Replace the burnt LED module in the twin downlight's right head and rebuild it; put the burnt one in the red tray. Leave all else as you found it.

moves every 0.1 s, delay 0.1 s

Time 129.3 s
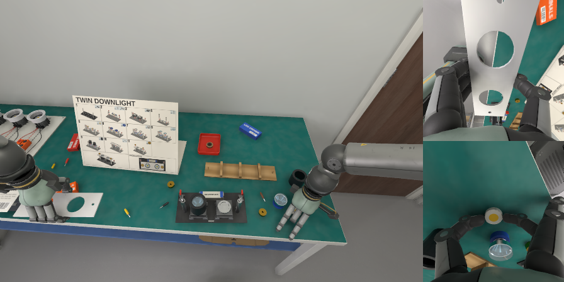C548 R579680324500600500436500423030t500475629i523598633m500523631r477602629e626561290 L392640313500600500500500600047t500537644i523472646m500472646r477471646e358547253 E500548

Rt500503500m500495500
Rt500499499m500499499
Rt500501499i500503498m500496498r500498502
Rt500502498i500499500m500495497r500494505
Rt500503499i500497502m500494498r500494505 Li500506499r500506499
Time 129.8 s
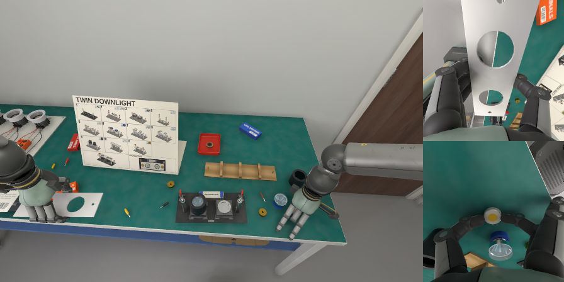C548 R579680324500600500436500423025t500476629i523599632m500519630r477602630e626561290 L392640313500600500500500600047t500537644i523472646m500472646r477471646e358547253 E500548

Ri500494504r500494505
R500500499t500504499i500493505m500494498r500494505
Ri500493504r500494505
Ri500493504
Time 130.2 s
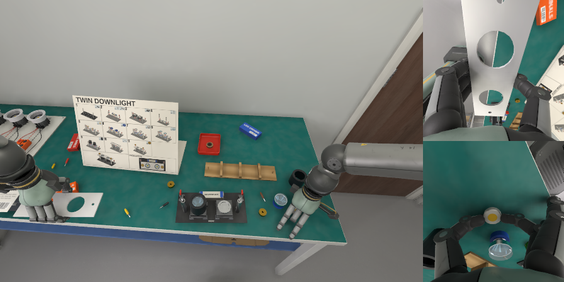C548 R579680324500600500436500423025t500476629i523592637m500519630r477594636e626561290 L392640313500600500500500600047t500537644i523472646m500472646r477471646e358547253 E500548

Ri500493504r500497502
hold
R501498499i500494503r500497502
R501493499
R501485500t500504498i500495503r500497502
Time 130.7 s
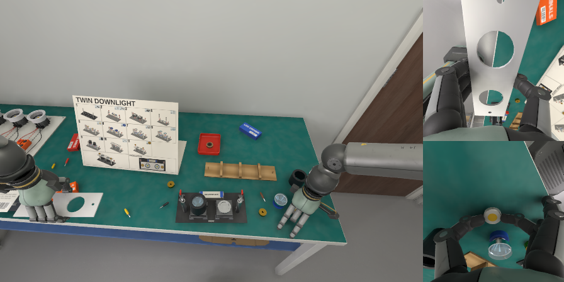C548 R579679323499600500436499423025t500476629i523586640m500519630r477590639e626560290 L392640313500600500500500600047t500537644i523472646m500472646r477471646e358547253 E500548

R500478500
R500468499i500497502r500498501
R500459499i500495503e507478494
R497452499500498500500
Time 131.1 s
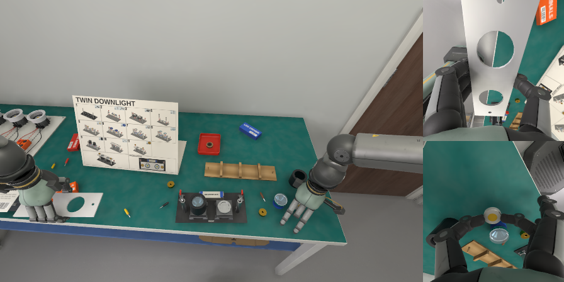C548 R579668324500600500436500423025t500476629i523582643m500519630r477587641e629556287 L392640313500600500500500600047t500537644i523472646m500472646r477471646e358546252 E500548

R491450499500493500500r500497501
R481456499500488500500
R470467500499486499500r500496502
R460478500499484499500r500495502
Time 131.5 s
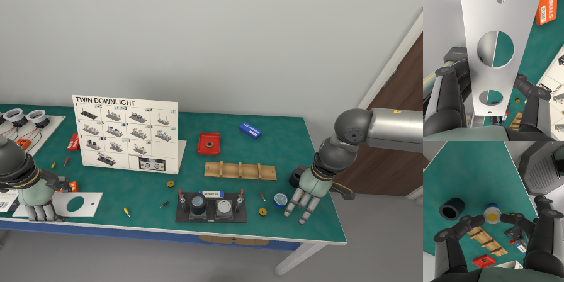C548 R573648324500600501446500416025t500476629i523578645m500519630r477584642e630546286 L392640313500600500500500600047t500537644i523472646m500472646r477471646e358546253 E500548

R452489500500483500500e468490533
R448495499500482500500r500496502e463493535
R447498499500481500500e458496535
R447500499500481501500e458499531
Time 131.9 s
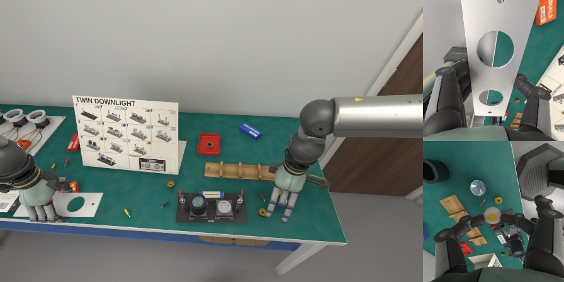C548 R553644324501600500469500405025t500476629i523578645m500519630r477579645e617542299 L392640313500600500500500600047t500537644i523472646m500472646r477471646e358546253 E500548

R447499500500481501500e456499528
R448501499500482501500e454501525
R448503499500482500500
R454511499500484500500
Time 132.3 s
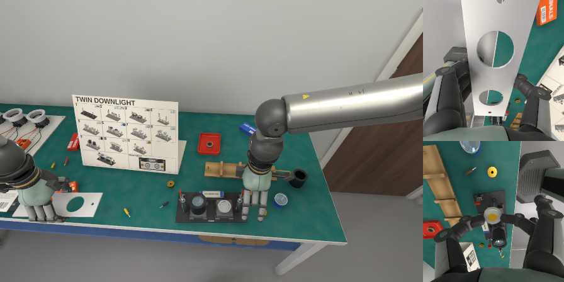C548 R529644324500600500497500400025t500476629i523578645m500519630r477578645e598541311 L392640313500600500500500600047t500537644i523472646m500472646r477471646e358547252 E500548

R462522499500486501500
R473530500501489501500
R485534499501494500500
R495531499500497500500
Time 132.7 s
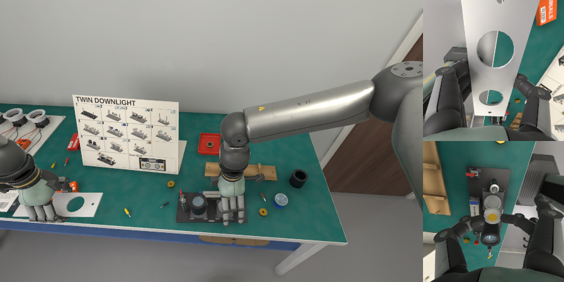C548 R515654324500600500516500401025t500476629i523578645m500519630r477578645e581547318 L393640313500600500500500600047t500537644i523472646m500472646r477471646e359546252 E500548

R499523499500499501500
R501513499
R501505498
hold
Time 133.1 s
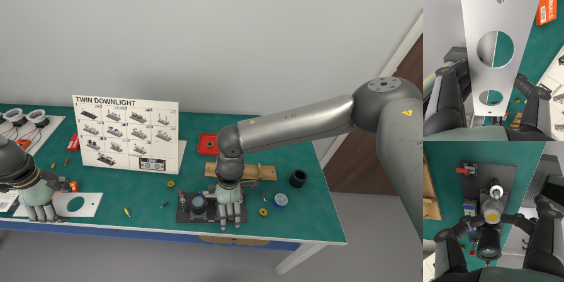C548 R513663324500600499518500402025t500476629i523578645m500519630r477578645e577554318 L393640313500600500500500600047t500537644i523472646m500472646r477471646e359546252 E500548

hold
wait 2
R501503500
R500507500
R500509499
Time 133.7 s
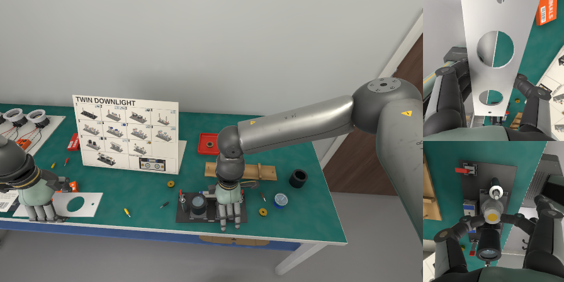C548 R513664324500600500518500402025t500476629i523578645m500519630r477578645e577555319 L393640313500600500500500600047t500537644i523472646m500472646r477471646e359546252 E500548

R501508499
R501507499e494501501
R501505499e494499501
Re498503500
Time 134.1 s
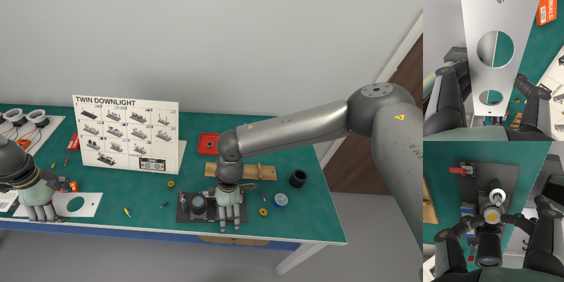C548 R513668324500600500518500402025t500476629i523578645m500519630r477578645e576557319 L393640313500600500500500600047t500537644i523472646m500472646r477471646e359546252 E500548

hold
hold
R501499499
hold
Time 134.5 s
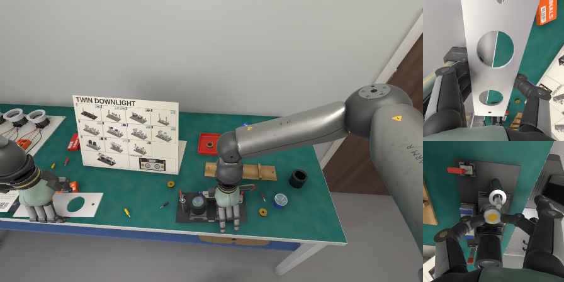C548 R513669324500600500518500402025t500476629i523578645m500519630r477578645e576558319 L393640313500600500500500600047t500537644i523472646m500472646r477471646e359547252 E500548

hold
Rt500502499m500497499
Rt500499500m500499500
Rm500501500
R501499499
Rt500498500m500502500
Rt500496500i500510495m500505500r500510495
Rt500496500i500514492m500506500r500514492
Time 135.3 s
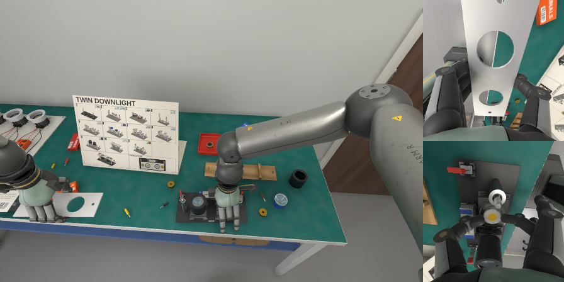C548 R513669324500600500518500402027t500475629i523578645m500520630r477578645e576558319 L393640313500600500500500600047t500537644i523472646m500472646r477471646e359546252 E500548

Ri500517489m500505500r500517489
Ri500513491r500513491
Ri500510492r500511492
Ri500507495r500507494
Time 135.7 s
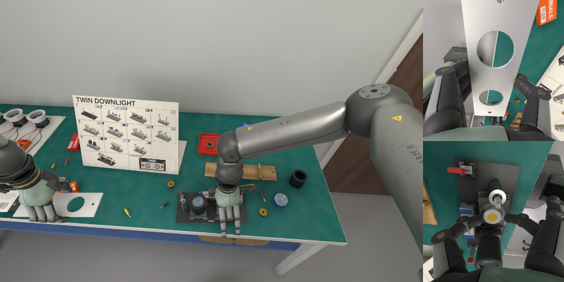C548 R513669324500600500518500402036t500472629i523595635m500526631r477595635e576558319 L393640313500600500500500600047t500537644i523472646m500472646r477471646e359546252 E500548

hold
Ri500502498r500501499
R501499499i500501499
R501496499r500503498
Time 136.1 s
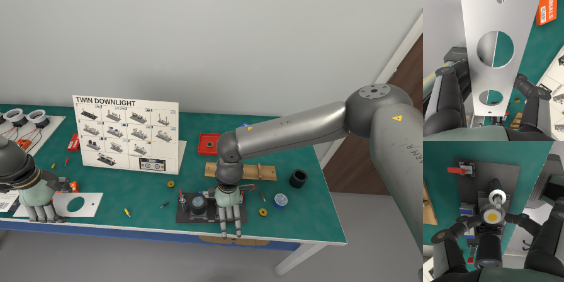C548 R513669324500600500518500402037t500471629i523602630m500526631r477599632e576558319 L393640313500600500500500600047t500537644i523472646m500472646r477471646e359547252 E500548

R501490499r500504497
R501483499r500502498
R501478498
R501478499r500501499
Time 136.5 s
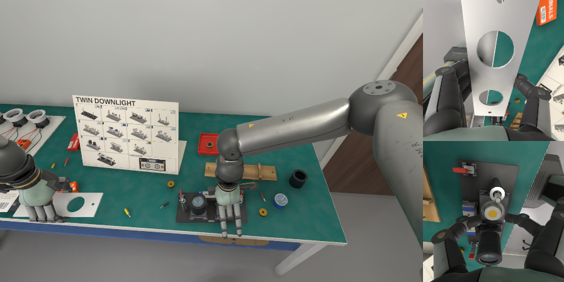C548 R513666324500600500518500402037t500471629i523603629m500526631r477602630e577555319 L393640313500600500500500600047t500537644i523472646m500472646r477471646e359546252 E500548

R501482499
R501489499r500503497
R501495499
hold
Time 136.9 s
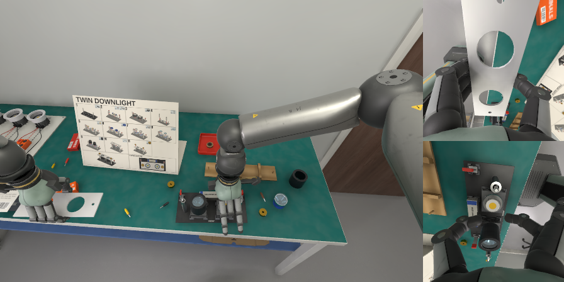C548 R513658324500600500518500402037t500471629i523603629m500526631r477601631e578551318 L393640313500600500500500600047t500537644i523472646m500472646r477471646e359547252 E500548

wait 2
Rt500499502m500502502
Rt500490510m500512510
Rt500474517m500529517
Rt500460514m500536514
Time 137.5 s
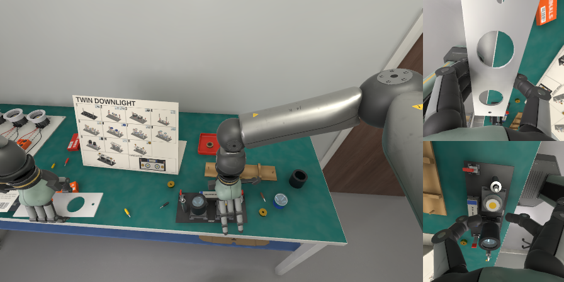C548 R513657324500600500518500402043t500469632i523603629m500530634r477601631e578551318 L393640313500600500500500600047t500537644i523472646m500472646r477471646e359546252 E500548

Rt500466507m500530506
Rt500477499m500520499
Rt500489498
hold
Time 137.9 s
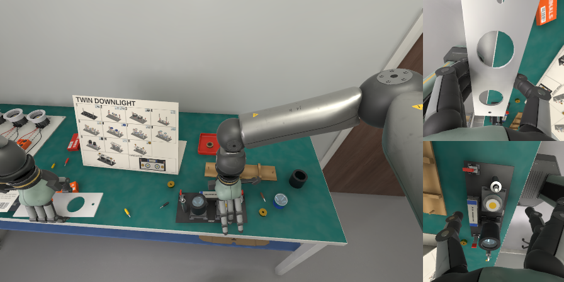C548 R513657324500600500518500402123t500429646i523603629m500570648r477601631e578551318 L393640313500600500500500600047t500537644i523472646m500472646r477471646e359547252 E500548

hold
R501493499t500504500m500496500r500502498
R502486499t500507500m500492500
R510480501t500510500m500490500
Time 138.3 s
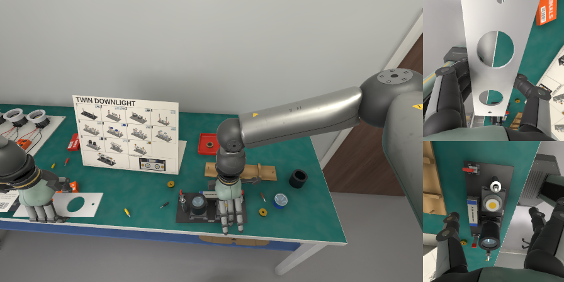C548 R513657324500600500518500402126t500426645i523603629m500573647r477600631e578550318 L393640313500600500500500600047t500537644i523472646m500472646r477471646e359546252 E500548

R521479502t500510500m500490500e519483495
R535484504t500509500m500490500e530485491 Le501499502
R547490507t500507499m500490500e539489486
R553496507t500506499m500489500
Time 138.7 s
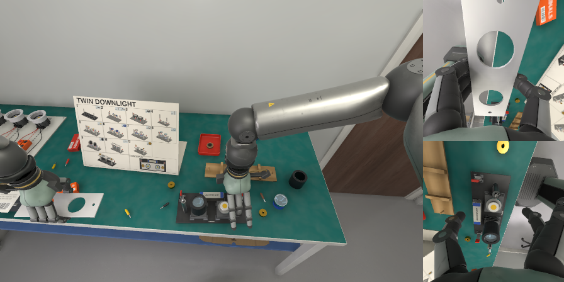C548 R521649325500600500518500402104t500438646i523603629m500559647r477600632e587545316 L393641313500600500500500600047t500537644i523472646m500472646r477471646e359547253 E500548

R553497508t500506499m500489500
R554500507t500507500m500489500
R554502507t500508500m500489500
R551507507t500509500m500495500e530501479
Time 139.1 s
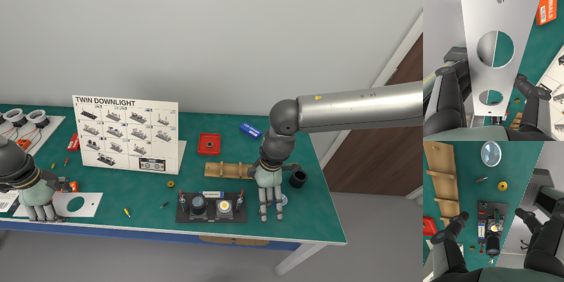C548 R544648329499600500518500402084t500445645i523603629m500546647r477600632e606542307 L392640313500600500500500600047t500537644i523472646m500472646r477471646e358546252 E500548

R546513507t500509500m500495500
R535522505t500509500
R522529502t500509500m500497500
R510525500t500499500i500499501m500496500
